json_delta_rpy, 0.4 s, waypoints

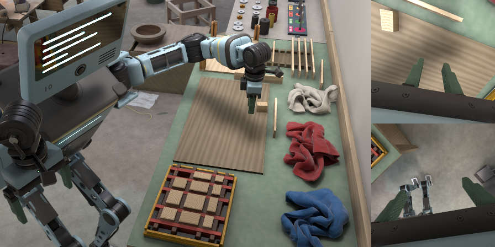R 414 -278 272, 0 0 -100, 0 -100 0, 110. L 502 500 104, 1 -1 -100, 52 -85 1, 37. Base. Camera 999 -546 930, -47 63 -62, 80 60 -1

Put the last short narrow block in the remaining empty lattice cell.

{"right": {"position": {"x": -0.1, "y": 0.1, "z": 0.2}}, "left": {"position": {"x": -8.1, "y": 110.7, "z": -21.3}, "rotation": {"roll": 0.3, "pitch": 0.1, "yaw": 2.9}}, "base": {"forward": 0.0, "left": 0.1, "turn_left": 0.0}}
